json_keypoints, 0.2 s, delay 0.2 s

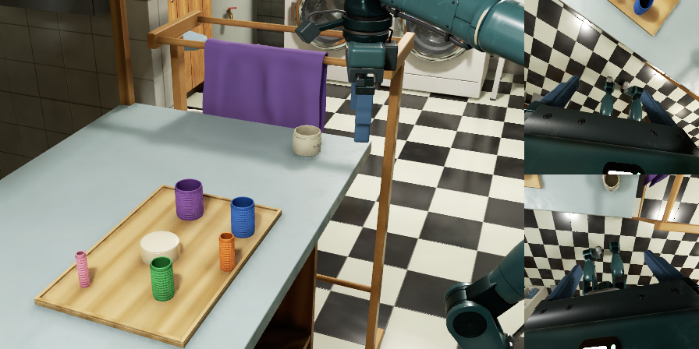R 385 -157 327, 0 0 -100, 0 -100 0, 110. L 491 201 250, 0 0 -100, 0 -100 0, 110. Base. Camera 568 1118 633, 6 -88 -47, -100 -7 0
{"right": {"points": [385.5, -157.5, 446.5, 385.5, -92.3, 326.6, 385.5, -222.3, 326.4]}, "left": {"points": [491.4, 200.9, 370.0, 491.5, 135.9, 250.0, 491.4, 265.9, 250.0]}, "base": [0.0, 0.0, 0.000]}

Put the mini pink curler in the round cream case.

{"right": {"points": [385.8, -157.0, 446.4, 385.8, -92.0, 326.5, 385.8, -222.0, 326.4]}, "left": {"points": [491.7, 201.3, 369.7, 491.8, 136.3, 249.7, 491.7, 266.3, 249.7]}, "base": [5.0, 26.7, -0.132]}
